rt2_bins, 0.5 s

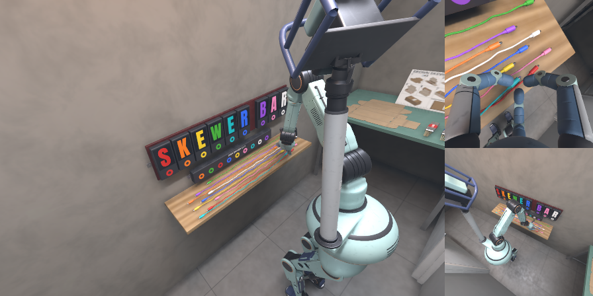R 418 -253 859, 38 -52 -76, -85 -52 -6, 18, tips 0 -18 132, 14 8 131, -14 8 131. Base. Camera -244 711 1661, 68 -47 -56, -62 -78 -10

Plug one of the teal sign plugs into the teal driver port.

0 129 127 125 175 158 178 215 128 128 128 128 128 128 128 128 128 128 128 128
